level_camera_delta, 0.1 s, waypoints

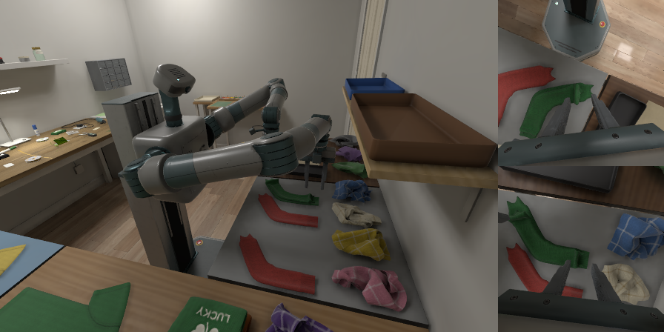R 241 534 831, -1 100 0, 96 0 -27, 51. L 79 535 994, 0 100 0, -25 0 97, 51. Camera 1377, -2 46 89, 100 5 0

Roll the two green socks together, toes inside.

R490500470500501500497 L500501500500501500500
